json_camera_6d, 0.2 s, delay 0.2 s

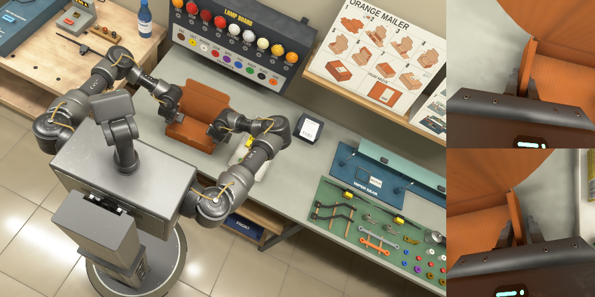R -21 -58 1567, -2 7 100, 92 40 -1, 30. L -234 -146 1570, -3 8 100, 92 39 -1, 13. Base. Camera 1369, 18 -45 -88
{"right": {"position": [-0.021, -0.058, 1.567], "rotation": [0.395, -0.916, 0.070, 0.918, 0.396, -0.009], "gripper": 0.030}, "left": {"position": [-0.234, -0.146, 1.570], "rotation": [0.393, -0.916, 0.083, 0.919, 0.394, -0.005], "gripper": 0.013}, "base": [0.000, 0.000, 0.000]}

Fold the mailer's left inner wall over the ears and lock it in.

{"right": {"position": [-0.021, -0.058, 1.570], "rotation": [0.395, -0.917, 0.058, 0.919, 0.395, -0.008], "gripper": 0.050}, "left": {"position": [-0.234, -0.145, 1.573], "rotation": [0.388, -0.919, 0.071, 0.921, 0.389, -0.001], "gripper": 0.041}, "base": [0.000, 0.000, 0.000]}
